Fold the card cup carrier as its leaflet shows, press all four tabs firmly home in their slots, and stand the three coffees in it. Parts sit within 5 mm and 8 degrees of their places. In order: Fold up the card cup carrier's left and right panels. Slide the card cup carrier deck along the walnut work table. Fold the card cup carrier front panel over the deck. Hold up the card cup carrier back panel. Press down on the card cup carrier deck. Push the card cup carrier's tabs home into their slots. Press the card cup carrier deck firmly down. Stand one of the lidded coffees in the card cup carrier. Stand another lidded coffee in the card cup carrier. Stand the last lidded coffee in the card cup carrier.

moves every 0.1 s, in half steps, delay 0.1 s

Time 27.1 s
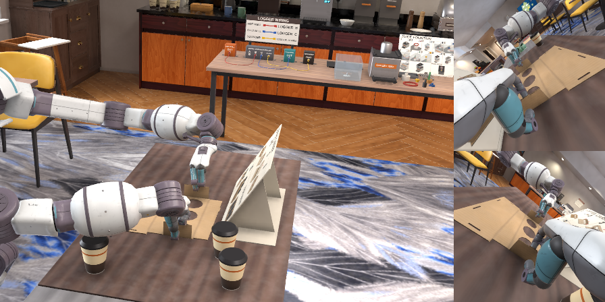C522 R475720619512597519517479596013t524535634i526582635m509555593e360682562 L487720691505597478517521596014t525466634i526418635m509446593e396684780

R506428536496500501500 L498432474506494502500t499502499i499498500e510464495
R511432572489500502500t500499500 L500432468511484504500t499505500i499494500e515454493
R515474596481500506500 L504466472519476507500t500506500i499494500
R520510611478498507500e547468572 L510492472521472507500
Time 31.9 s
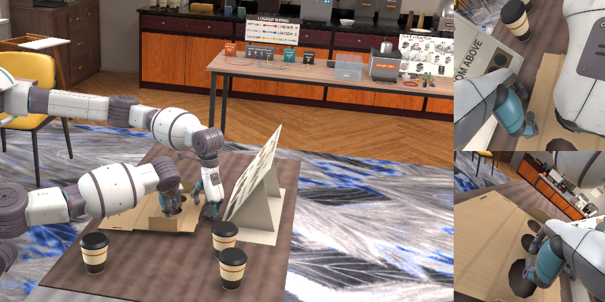C522 R467724647508600504517495598004t524539633i527573635m509555579e363681567 L491722659472590534442456569023t524472633i525412635m509446593e412664738

L468502508
L473500505
L484500503
hold
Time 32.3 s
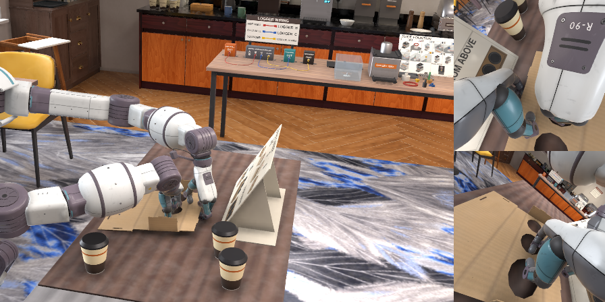C522 R467724647508600504517495598004t524539633i527573635m509555579e363680568 L485722660472590534442457569023t524472633i525412635m509446593e411666744

L500500500
R500500500
Rt501505498i501495498m500500501
R499506497t501509497i501492497 L499500504500494500500
R500514494t502511495i502490495 L497500508500490500500
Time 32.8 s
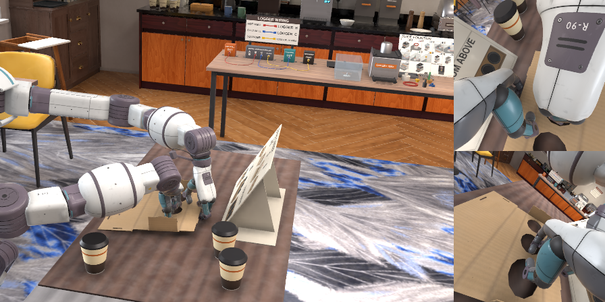C522 R467724647508600504517495598004t524539633i527573635m509555579e363680567 L484723660472590534442456569023t524472633i525412635m509446593e411666745

R502522494497500501500t502512495 L498500506500490500500
R501524498496500501500t502513495i502488494m500500499 L499496502
R500520500496500501500t503514494i502487494 L496484501
R500518500t503516493i503486493 L491472501e500482511
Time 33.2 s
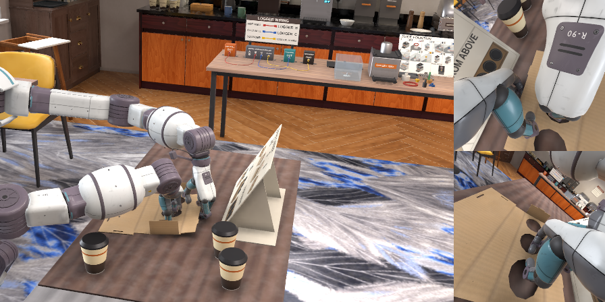C522 R467726647508600502517496598004t523539633i527573635m509555580e363681568 L484723661470590532438456565024t524472633i525410636m509446593e410666746

Rt503517493i503485493 L485468501
L477472500i501506498
L470478500
L464484500i502510497
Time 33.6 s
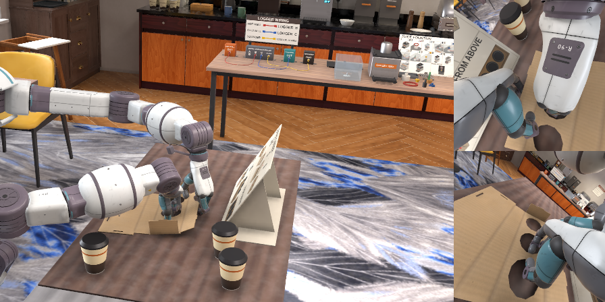C522 R467726647508600502517497598004t524540633i528573635m509555579e363681568 L481718662470590532438456565027t524472633i524405637m509446593e410663749

L464492500i502511496
R503516497 L468500500i502511496
L479502499i502510496
Li502511496
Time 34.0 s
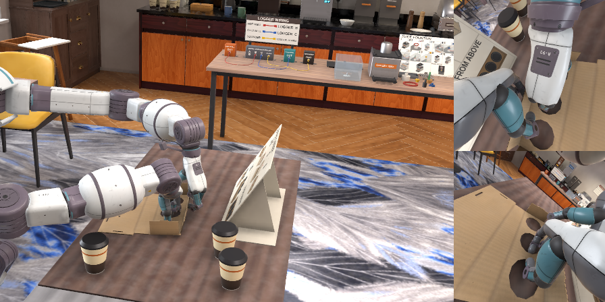C522 R466727647507600501517497599004t524540633i528573635m509555579e363682568 L475715662470590532437456564026t524473633i524408636m509446593e409663754

hold
Li502512496
Li502512496
Li502512496
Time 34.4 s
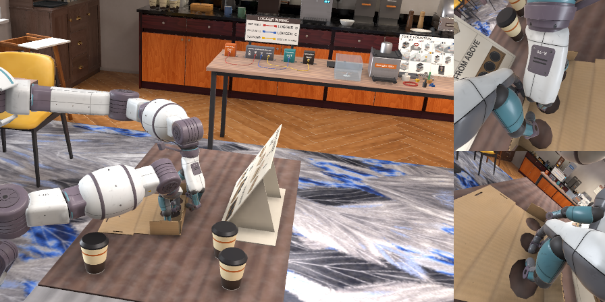C522 R466727647507600501516497599004t524540633i528573635m509555579e363682568 L474716662470590532437456564025t524472633i524409635m509446593e409663755

Li502512496
Li502512496
Li502512496
L498502499i502511496
